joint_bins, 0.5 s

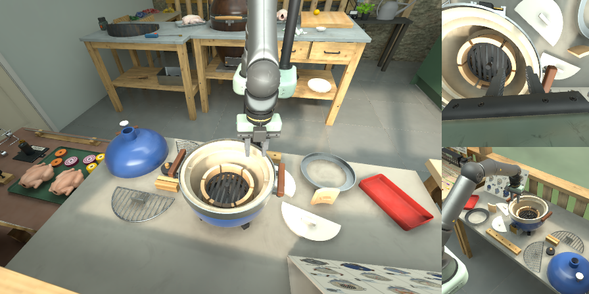R joints -6 47 3 71 -2 62 -4, 675 83 224, 0 0 -100, -21 98 0, 36. Torso joints 582. Base. Camera 1109 106 644, -70 -21 -68, -25 97 -4

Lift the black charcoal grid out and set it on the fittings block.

144 154 118 100 135 130 141 84 128 128 128 128
